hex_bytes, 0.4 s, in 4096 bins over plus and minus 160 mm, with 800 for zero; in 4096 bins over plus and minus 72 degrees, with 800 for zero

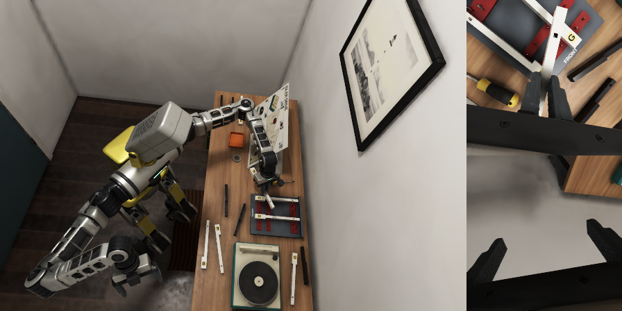R -180 1089 133, 23 91 -36, 93 -9 37, 110. L 292 1254 573, 10 97 -24, -91 0 -41, 11. Base. Camera 1404, 10 85 51, 99 -11 0

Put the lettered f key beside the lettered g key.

800800800800800800000A8F64A9678F27FB457FFB800800800
